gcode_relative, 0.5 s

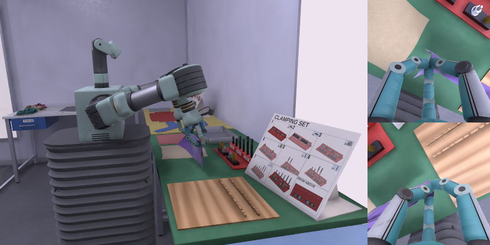R 434 -157 164, 33 -12 -94, -84 -49 -23, 7, tips 0 2 144, 11 7 145, -16 9 145. L 425 78 158, 32 12 -94, 84 -50 22, 2, tips 0 11 145, 7 -4 144, -7 -4 144. Base. Camera 174 -1238 486, 16 97 -20, 98 -17 -3

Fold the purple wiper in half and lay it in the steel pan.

T1 G91 G1 X8.5 Y0.1 Z21.5 A-0.2 B-6.5 C0.3 S0.0
T2 G91 G1 X8.1 Y-0.2 Z20.7 A-0.1 B-6.4 C-0.1 S0.0
